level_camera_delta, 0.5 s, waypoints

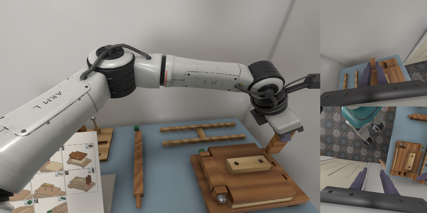R 356 202 18, 0 100 0, -11 0 99, 50. L 371 322 322, 63 76 16, 6 16 -99, 18. Base. Camera 529, 0 56 83, 100 0 0

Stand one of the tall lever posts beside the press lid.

R500500500500500500500 L533550507482492516482 B500500500
